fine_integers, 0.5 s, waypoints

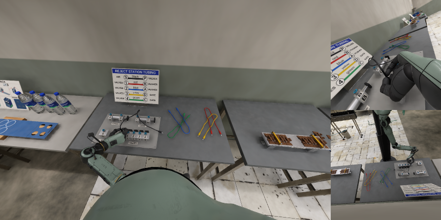R 627 183 86, 88 -15 -44, -16 -99 1, 0, tips 23 43 128, 25 69 129, 8 52 83, -14 50 74. Base. Head -15 48. Camera 106 -20 799, 65 -17 -74, -26 -97 0
62707,18261,8626,25824,-2031,16013,0,2256,4258,12764,2473,6861,12909,836,5202,8321,-1381,5010,7373,0,0,0,-2582,8361

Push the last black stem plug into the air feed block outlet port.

59830,18151,10485,26111,-1628,15421,1179,2183,3472,12874,2313,7798,13041,834,5239,8978,-1379,4810,7982,17,0,3,-2578,8362
